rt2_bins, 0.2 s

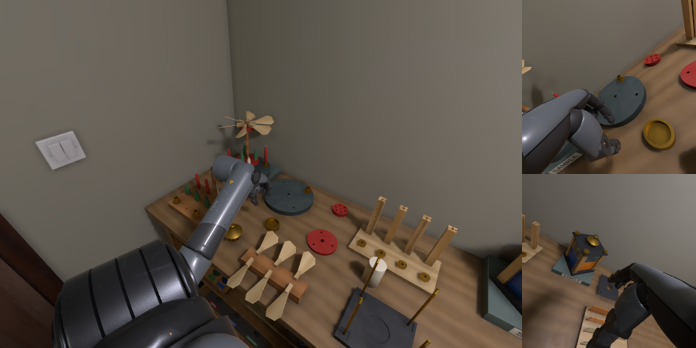R 549 -256 1149, 0 0 -100, 100 0 0, 96, tips 17 -13 122, 29 106 123, 6 107 125, -18 107 121. L 470 582 906, 8 1 -100, -96 -26 -8, 16, tips 16 -24 123, 25 -69 125, 6 -44 74, -13 -40 66. Base. Head 54 36. Camera 102 71 1472, 48 65 -59, 81 -59 0

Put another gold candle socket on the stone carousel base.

0 128 128 128 128 128 128 0 128 128 128 128 128 128 128 128 128 128 128 128 90 132 127 140 130 105 213 128 128 128 128 128 128 128 128 128 128 128 128 128 128 128 128 128
